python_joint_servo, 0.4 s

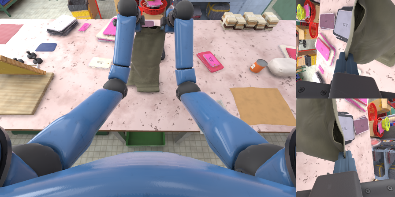R joints -8 51 85 8 -88 -85, 786 -85 497, 71 23 -67, 69 0 73, 3. L joints -14 54 81 -3 -90 -80, 784 52 498, 69 -11 -71, -72 0 -69, 5. Torso joints 730. Base. Head 0 60. Camera 98 0 890, 50 0 -87, 0 -100 0
right.servo_j([-0.142, 0.889, 1.478, 0.133, -1.535, -1.475])
right.gripper.move(0.003)
left.servo_j([-0.246, 0.940, 1.411, -0.058, -1.576, -1.391])
left.gripper.move(0.005)
torso.move(0.730)
base.move(0.000, 0.000, 0.000)
head.move(0.001, 1.050)

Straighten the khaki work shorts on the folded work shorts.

right.servo_j([-0.142, 0.878, 1.480, 0.132, -1.527, -1.476])
right.gripper.move(0.000)
left.servo_j([-0.246, 0.927, 1.417, -0.058, -1.567, -1.390])
left.gripper.move(0.000)
torso.move(0.776)
